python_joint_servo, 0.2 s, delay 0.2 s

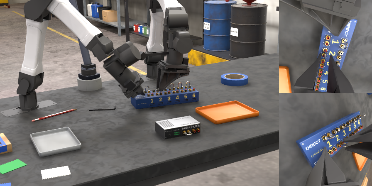R joints 35 14 120 14 65 72, 333 20 51, 17 62 -76, 44 65 63, 0. L joints 27 23 90 66 82 94, 368 68 69, -5 -13 -99, -92 38 0, 21. Camera 1482 -882 517, -75 58 -30, 62 78 -3
right.servo_j([0.603, 0.243, 2.087, 0.237, 1.142, 1.251])
right.gripper.move(0.000)
left.servo_j([0.469, 0.410, 1.568, 1.153, 1.430, 1.649])
left.gripper.move(0.021)

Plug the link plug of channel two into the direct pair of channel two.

left.servo_j([0.472, 0.414, 1.591, 1.125, 1.430, 1.649])
left.gripper.move(0.019)
